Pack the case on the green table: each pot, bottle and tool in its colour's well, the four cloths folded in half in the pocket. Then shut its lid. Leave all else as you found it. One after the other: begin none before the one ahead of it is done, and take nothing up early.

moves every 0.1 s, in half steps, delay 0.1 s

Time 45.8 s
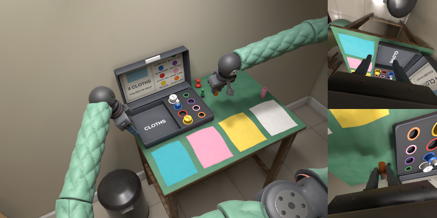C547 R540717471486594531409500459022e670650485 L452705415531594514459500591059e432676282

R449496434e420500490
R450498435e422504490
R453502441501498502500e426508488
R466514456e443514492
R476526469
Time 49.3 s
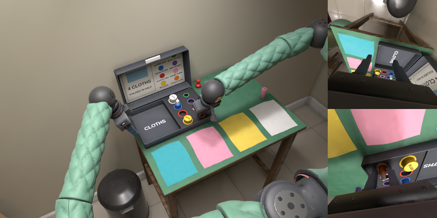C547 R523730450486594531409500458034e646656482 L452705415531594514459500591059e432676283

hold
R502496499
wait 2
R502490499
R502482499e491494496
R502466499e494482495
R502452499
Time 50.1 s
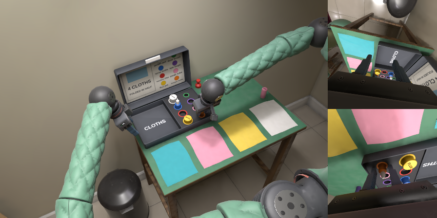C547 R523728451486594531409500458034e646655482 L452705415531594514459500591059e432676283

R504436505
R505432517
R510446543
R513468565500502500497e522496504
R514488577e523506506
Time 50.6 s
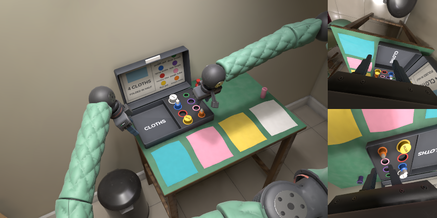C547 R524714457486594531409500458034e650648482 L452705415531594514459500591059e432676283

R512496578e521510506
R515498579
R515496579
R513500582
R512504576e512518505
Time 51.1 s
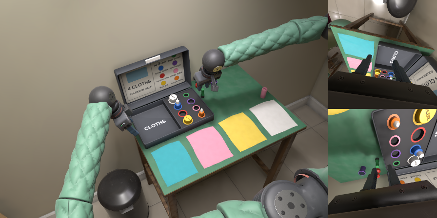C547 R527714478486594531409500459031e658649484 L452705415531594514459500591059e432676283

R511520559e506522505
R508532535e499526504
R504536515
R503532503
R501524498
